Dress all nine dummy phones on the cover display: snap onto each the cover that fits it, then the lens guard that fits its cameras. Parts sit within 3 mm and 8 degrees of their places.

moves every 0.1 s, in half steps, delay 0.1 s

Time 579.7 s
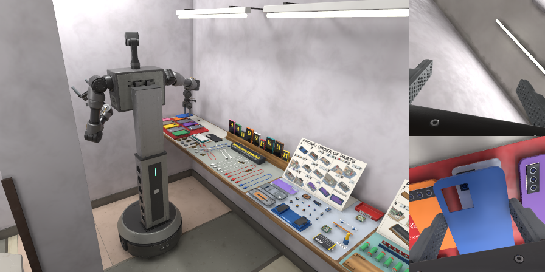C523 R457717882500600499557500418080e477627830 L272603717451417473587450498110e302689678

R511550493
R508548495500502500500
R504536498
R501524498
R500518500
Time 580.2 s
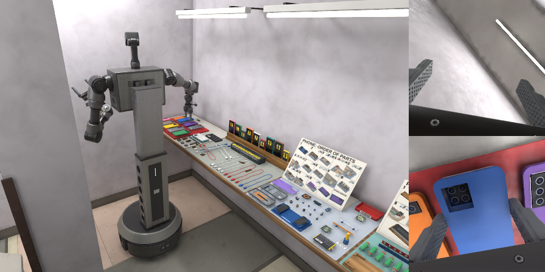C523 R460729881499600499556499417080e474632829 L272603718451417473587450498110e302689678

R500518500
R501518498
R501514498
R501512498
hold
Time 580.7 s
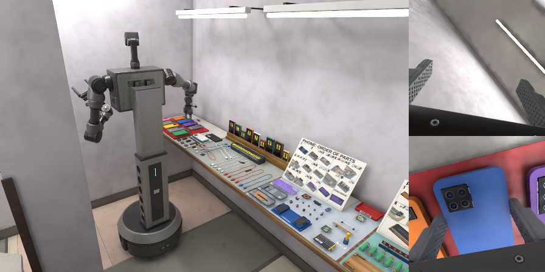C523 R459732881500600499556500417080e472634829 L272603717451417473587450498110e302689678

R501506498
R503500499500500500514
R503500499500500500507
hold
hold
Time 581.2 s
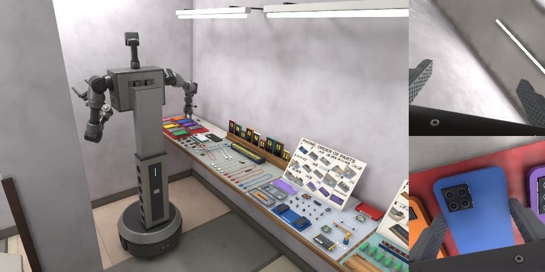C523 R460732881500600499556499417084e472634829 L272603718451417473587450498110e302689678

hold
hold
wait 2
R500476500
R502454492500496500500
R512450461500480500500
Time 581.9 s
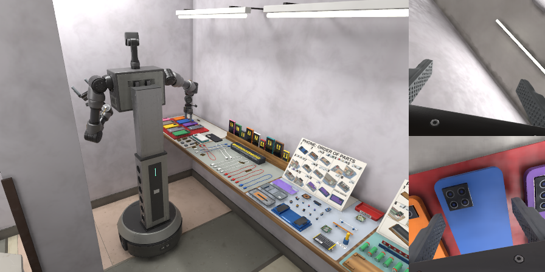C523 R460729881500600499556500417087e473633829 L272603718451417473587450498110e302689678

R525460424500462500504
R533474398500450500500
R535490383500442500500
R534498378499440502500
R535500376499438502500
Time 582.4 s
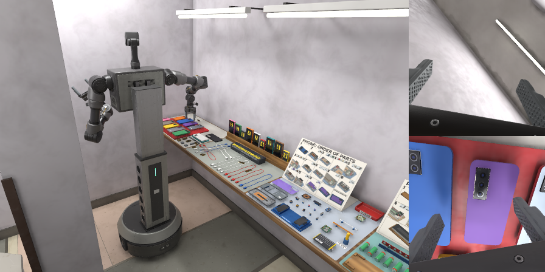C523 R468722858501600500584499446091e495619819 L272603717452417473587450498110e302689678

R535500376499438502500
R536498374497438501500
R536498374499440502500
R536500374499440502500
R536500377499440502500
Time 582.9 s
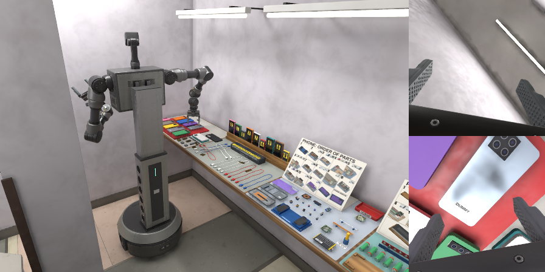C523 R477722825501600500600499499091e504598812 L272603717452417473587450498110e302689678

R536500382499440502500
R536500389500444500500
R532500400500450500500
R524498426500462500500
R515498451500474500500
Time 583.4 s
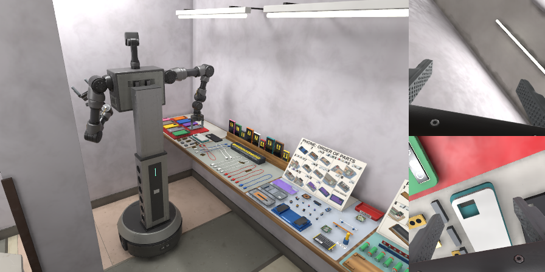C523 R487721796501600500588499548091e505592811 L272603717451417473587450498110e302689678

R507500476
R502502492499496502500
hold
R500500500500500500500
hold
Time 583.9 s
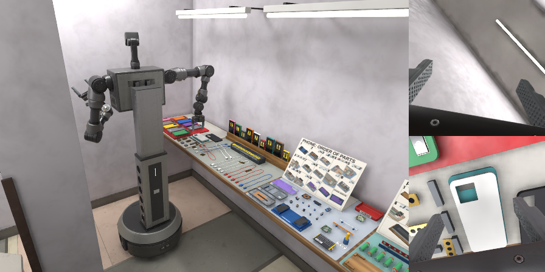C523 R489721792500600500583500555091e505592811 L272603718451417473587450498110e302689678

hold
R509506482
R518516466
R523530458
R525542459
R517548471
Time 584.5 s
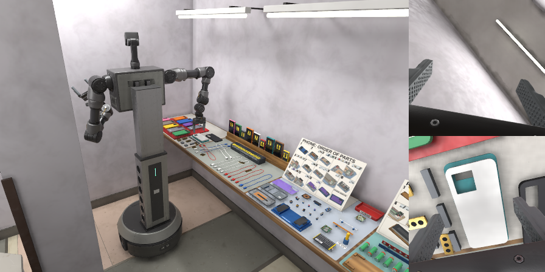C523 R492725786500600500583500555091e506597810 L272603718451417473587450498110e302689678

R510546487
R502538497
R500526500
R499512502
hold
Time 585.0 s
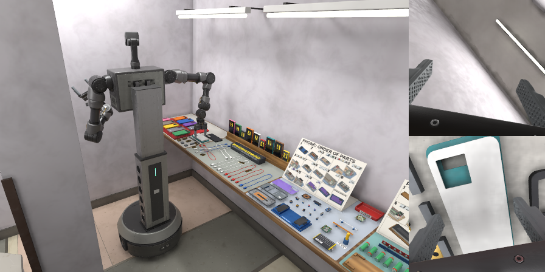C523 R494736782500600500583500555091e507608806 L272603718451417473587450498110e302689678

R500500500
hold
R500500500500500500460
R500500500500500500460
R500500500500500500460
R499498497500500500460
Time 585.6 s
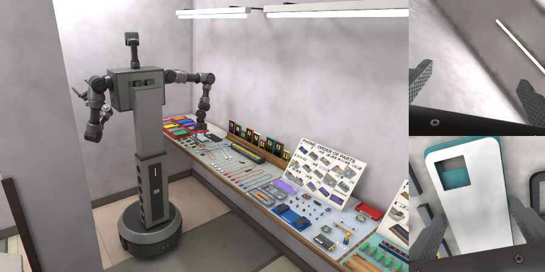C523 R494736782500600500583500555076e507608806 L272603718451417473587450498110e302689678

R498498499500500500490
R500500500500500500490
R500496500500500500490
R500476500
R500456504500504500500
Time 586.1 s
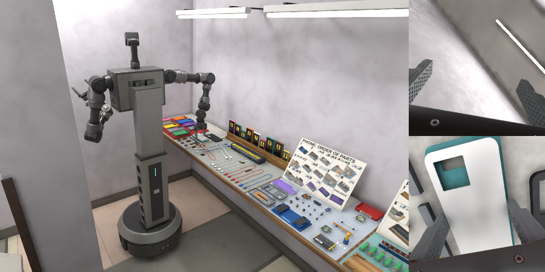C523 R494735782500600500583500555074e507608806 L272603718451417473587450498110e302689678

R496448519500520500500
R491448534500536500500
R486460550500548500500
R484474558500554500500
R484486565500556500500
